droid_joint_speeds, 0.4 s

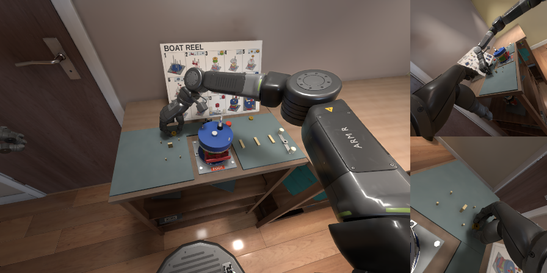R joints 105 18 -107 66 135 -57 -63, 568 -1 24, 0 0 -100, -10 99 0, 13, tips 15 33 124, 24 62 125, 7 60 125, -10 40 63, -21 39 57. L joints 88 100 -71 109 154 -62 -68, 389 345 186, 21 -45 -87, -37 78 -50, 96, tips 15 12 123, 21 -106 124, 4 -106 125, -13 -107 122, -28 -104 102. Torso joints 183. Base. Head -13 40. Camera 157 -17 461, 63 -17 -76, -22 -97 4

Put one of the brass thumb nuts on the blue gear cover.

[0.02, 0.00, 0.01, 0.01, 0.00, -0.01, 0.01, 1.00, 0.000, 0.000, 0.000, 0.000, 0.000, 0.000, 0.000, 0.000, 0.000, 0.000, 0.002, -0.006, -0.002, 0.003, -0.007, 0.00, 0.00, 0.00, 0.00, 0.00, 0.00, 0.00, 0.00, 0.000, 0.000, 0.000, 0.000, 0.000, 0.000, 0.000, 0.000, 0.000, 0.000, 0.000, 0.000, 0.000, 0.000, 0.000, 0.000, 0.000, 0.000, 0.000, 0.00, 0.00]
